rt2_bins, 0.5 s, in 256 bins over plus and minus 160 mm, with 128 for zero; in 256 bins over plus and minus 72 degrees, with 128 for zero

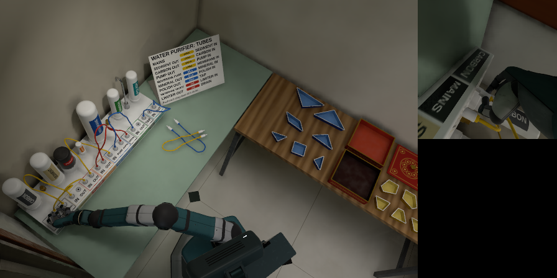R 588 589 77, 93 20 -31, -20 98 3, 2, tips 18 34 106, 18 57 108, 6 45 62. Base. Camera -12 351 1580, 32 -33 -89, -56 -82 11

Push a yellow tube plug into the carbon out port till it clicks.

0 127 129 126 124 137 126 255 128 128 128 128 128 128 128 128 128 128 128 128
